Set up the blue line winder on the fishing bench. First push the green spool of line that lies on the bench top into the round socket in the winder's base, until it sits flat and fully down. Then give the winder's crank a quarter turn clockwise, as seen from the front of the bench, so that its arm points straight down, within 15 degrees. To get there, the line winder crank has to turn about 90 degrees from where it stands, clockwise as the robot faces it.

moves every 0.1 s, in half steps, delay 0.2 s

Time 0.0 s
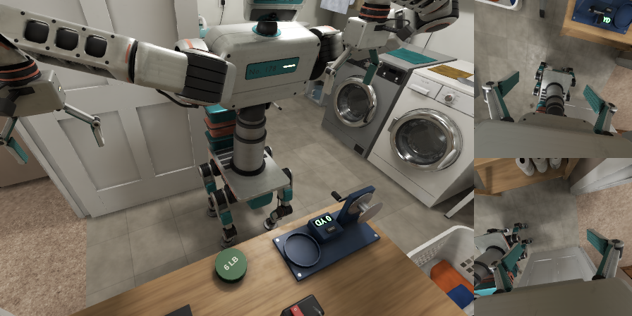C541 R402591355500600500409500458144e483547362 L582573411500600500409500458144e651531454

hold
R500502500 L500502500
Re500502500 Le500498500
Re500500502 L500502498e502494502
R500502500 Le502488506
Re502496504 L500502500e502488506
Re502496504 Le502486506
Re502494506 Le502484506
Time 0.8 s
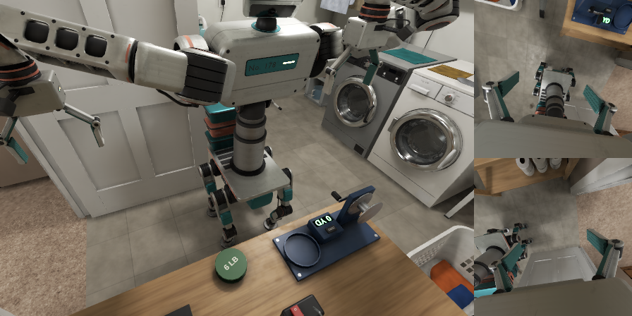C541 R402591355500600500409500458144e483547362 L582573411500600500409500458144e651530455

Re502494506 Le504480506
Re502494506 L500502502e504478504
Re502494506 Le504476504
Re502494506 Le504476502
Re502492504 L500502500e504476502
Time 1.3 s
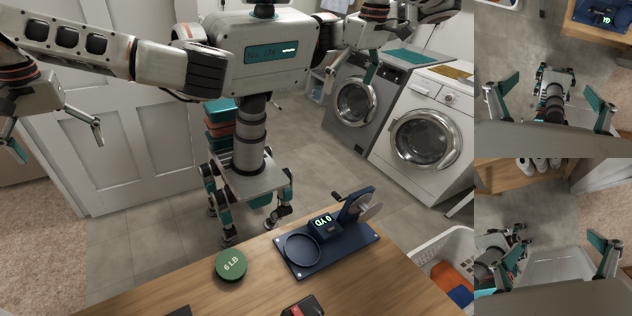C541 R402591355500600500409500458144e483546364 L582573411500600500409500458144e651526456

R500500500e502492504 Le504478500
Re502492502 Le506478500
R500498500e502492502 L500498500e506478498
Re502494502 Le506478498
Re502494500 Le504484496
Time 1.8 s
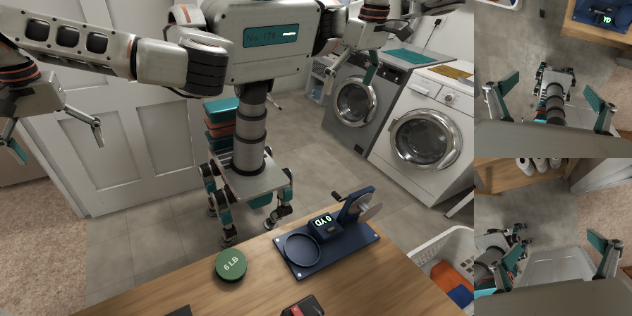C541 R402591355500600500409500458144e483544365 L582574411500600500409500458144e652520456

R500500500e500496500 L500500500e504488498
Le502492498
hold
hold
hold
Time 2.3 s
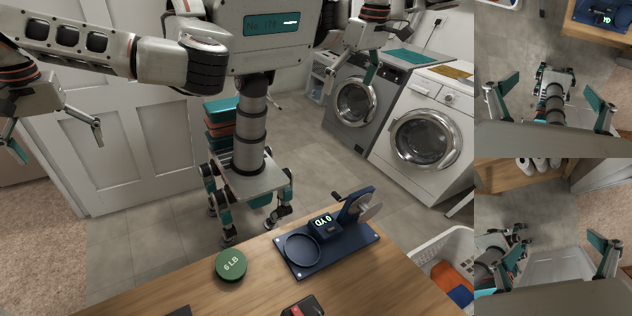C541 R402591355500600500409500458144e484543365 L582574411500600500409500458144e653517456

L500498500
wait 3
R501504478500508504500
R500508454502518506496
R502514426503528510500
R503520408501536514493
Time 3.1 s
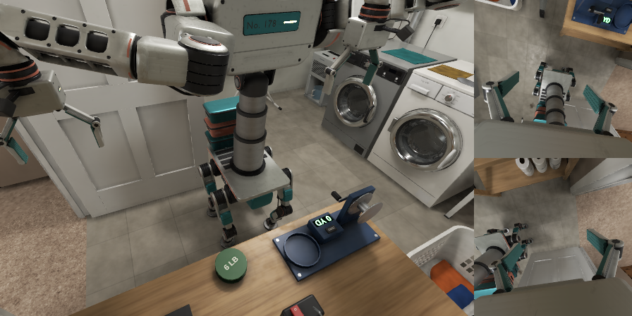C541 R402591355499600500409499459144e484544365 L582574411500600500409500458144e653517456

R510524396497538518500
R518528391493538520496
R530532391487536521500
R540538394481534523496
R551540403473528525500
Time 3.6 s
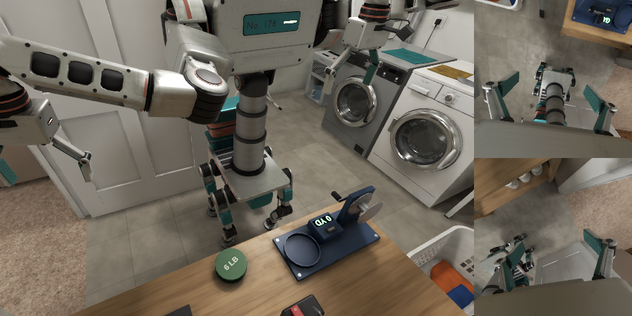C541 R403595335488599502402489484132e482561365 L582573411500600500409500458144e653517456

R557540415471520524500
R545528444477512517500e492596540
R526514471e481562525
R509504490494500502495e473538513
R517510483488500507500
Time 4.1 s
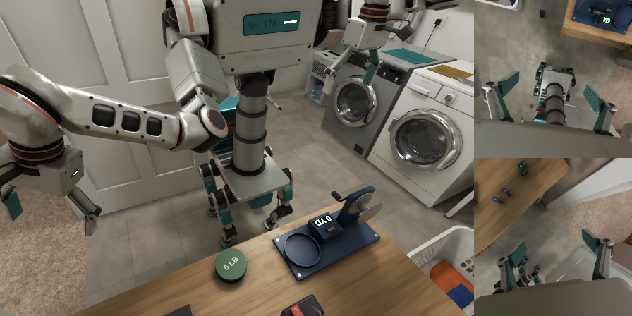C541 R412603316471595492404472506128e481587373 L582574411500600500409500458144e653516456

R540520466477500515496e486578545
R561530455467500520500e488598565
R569534456461496522496e484604577
R566532464459490520500
R564530469459484518495
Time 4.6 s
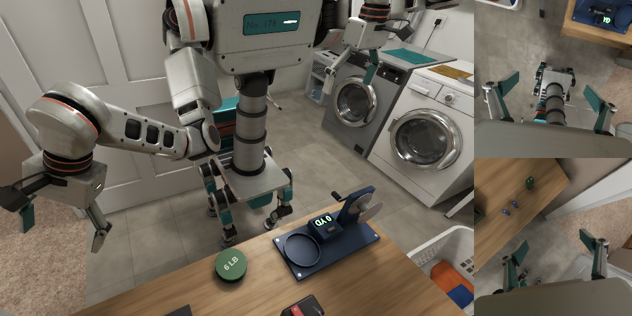C541 R420607309462590479408464512119e477601380 L582573411500600500409500458144e653516456

R561526477459480516500
R559524481459478512495
R553522485461474510500
R547520489464470506495
R542516492468466502500
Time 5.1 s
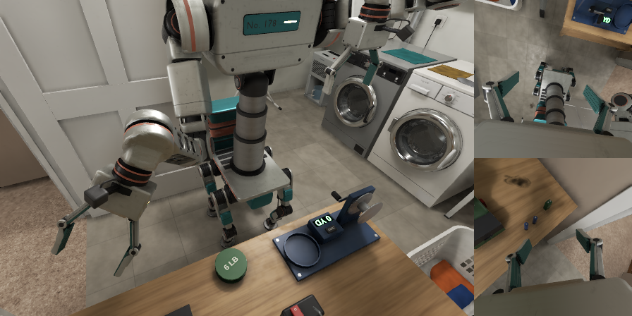C541 R433613303454573449412455515105e471621399 L582574411500600500409500458144e653516456

R536512494472462500500
R530510496480458497500
R524508497488456491500e440520541
R522508499501456488500e433508514
R522506501511458487500e430496492
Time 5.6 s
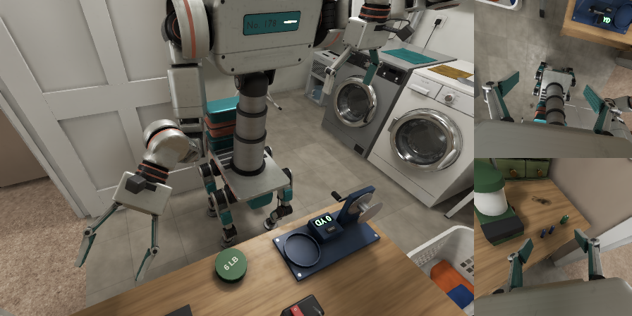C541 R443617301470558424410456502100e464632416 L582573411500600500409500458144e653516456

R526508503521460487500e429484472
R530508506527464489500e442476457
R536510508532468492500e467472444
R544512508536472494500e489468437
R553514511538474496500e502464434
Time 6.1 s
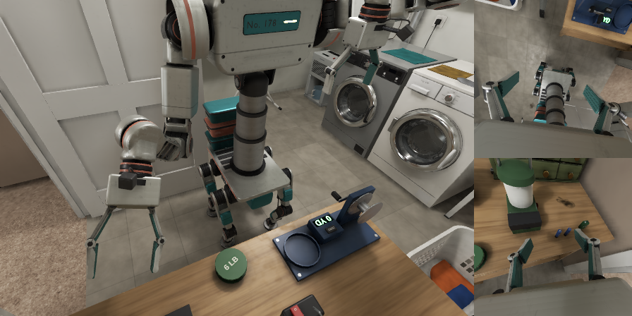C541 R447619301496564423410464474100e450631415 L582573411500600500409500458144e653516456

R561514515540476498500e495460436
R569516518542478502500
R577518520542480506500
R585522523542482508500
R589522525542482510500
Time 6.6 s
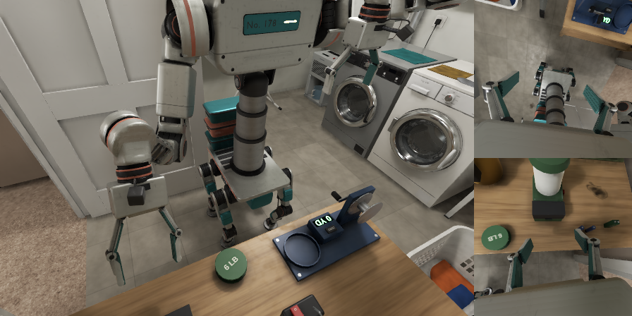C541 R460622304513584447419479446100e448623401 L582573411500600500409500458144e653516456

R597524527541482512500e488438433
R607526530541482514500e506434432
R609528530537484516500e521436437
R603526528533486516500e537440444
R585522525527488513500
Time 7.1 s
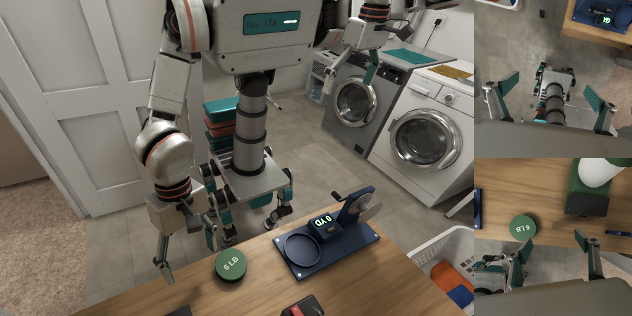C541 R481627310510597478428492431100e444610387 L582574411500600500409500458144e653516456

R567516520521490511500
R545510512514494507500
hold
hold
hold
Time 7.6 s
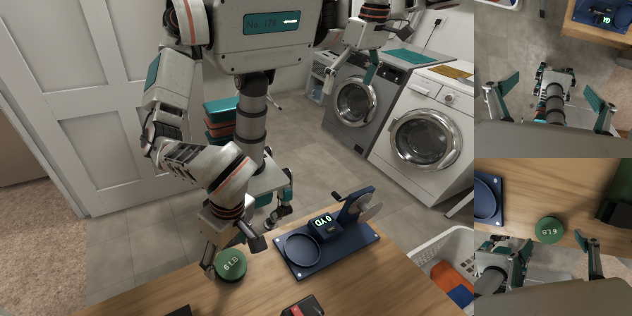C541 R498632315500600499435499424100e452600377 L582574411500600500409500458144e653516456

hold
R500516500
R500532500
R500544502
R500544500
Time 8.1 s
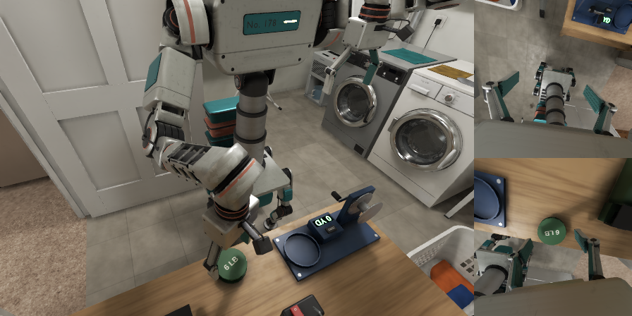C541 R499632315500600500435500424100e453600377 L582573411500600500409500458144e653516456

R500538500
R500530500
R500518500
hold
hold
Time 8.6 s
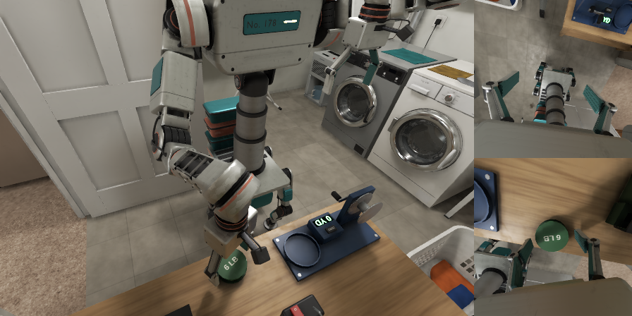C541 R499641315500600500435500424100e457605381 L582573411500600500409500458144e653516456

R500500500500500500470
hold
hold
hold
hold
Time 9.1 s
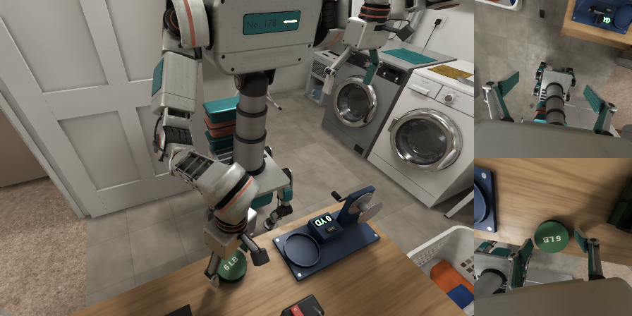C541 R499642315500600500435500424093e457606382 L582573411500600500409500458144e653516456

hold
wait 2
R502474500500498500500
R510450503500494500500
R542440508500486500500
R575450518500476500500e524462471
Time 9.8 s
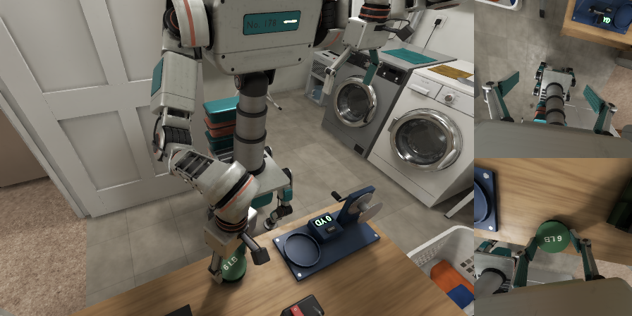C541 R499641315500600500435500424078e457606382 L582574411500600500409500458144e653516456

R609468524502470500500e555470479
R625484527500466500500e577478490
R633496529500466498500e592486501
R631498529500466498500
R621500527500468498500
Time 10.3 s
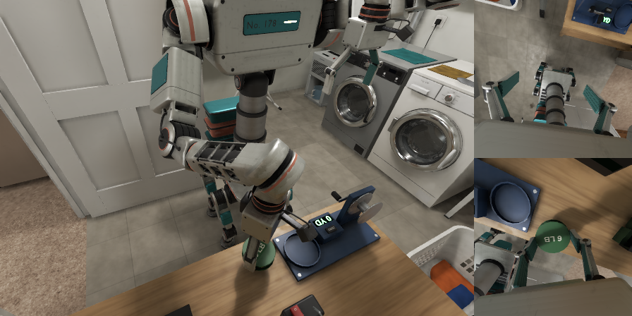C541 R519632319499600500452500412078e464598376 L582573411500600500409500458144e653516456

R605502524498472500500
R581510518498480498500
R559516515498486498500
R534514508
hold
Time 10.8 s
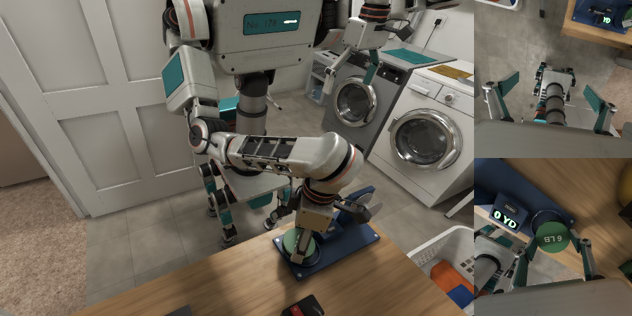C541 R541632324500600500471500404078e484595379 L582574411500600500409500458144e653516456

hold
hold
R500510500
R500520500
R500526500
R500524500
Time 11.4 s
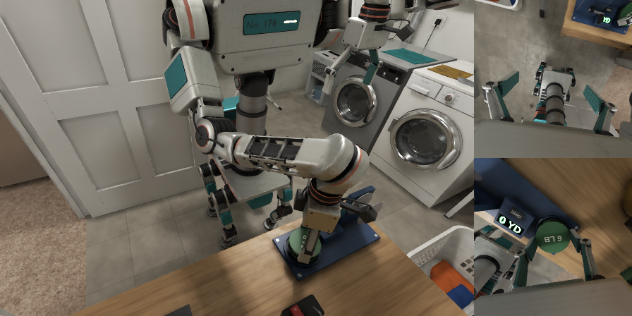C541 R546634325500600500473500404078e488596381 L582573411500600500409500458144e653516456

R500522500
R500520502e500506504
Re498502500
hold
hold
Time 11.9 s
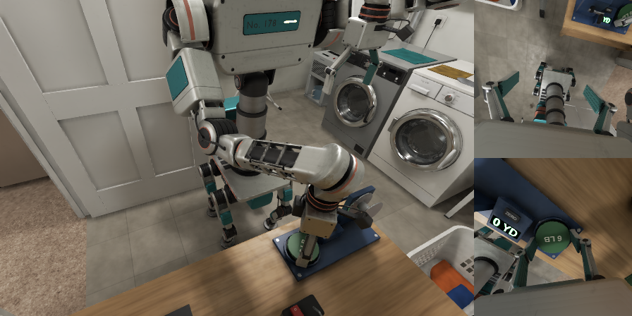C541 R546640325500600500473500404078e489599383 L582573411500600500409500458144e653516456

hold
R500504500500500502516
L500502496500500500490
R500500500 L495512482496500498500
R500492500 L488528461490500495474
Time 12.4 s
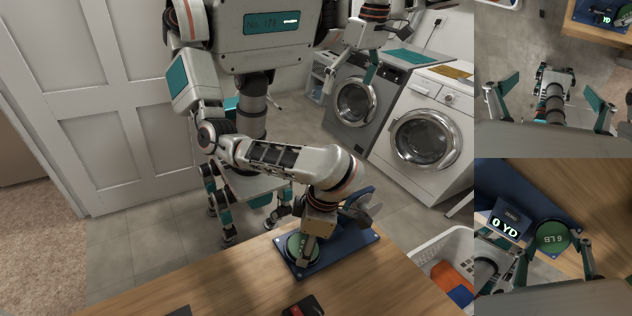C541 R546640325500600500473500404084e489598383 L582574411500600500409500458144e653516456

R496472500498502496500 L479544437486500493500
R490454497498506494500 L474558419482500491478
R466440492497514488500 L471566406478500491500
R439436489495520484500 L469570402476500491476
R413442485493522480500 L469570400475500489500
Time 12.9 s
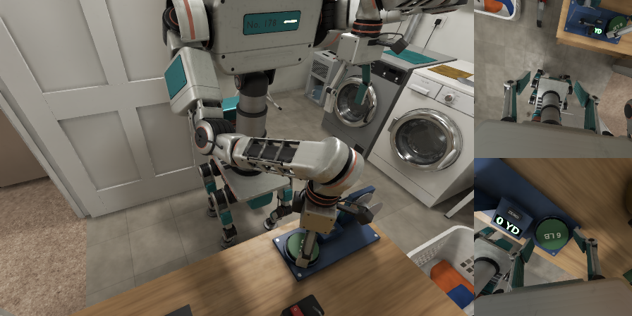C541 R545635325502600499471499404094e487598382 L578582399504600492409501458099e649518450

R399450485493522480500e394528494 L467572398475500489476
R401460485493522482500e402526499 L469572398475500489500
R411466487495520484500 L469572398474500491479
R428472490495516488500 L473570404474500491500
R444478491497512490500 L479568413476500491494
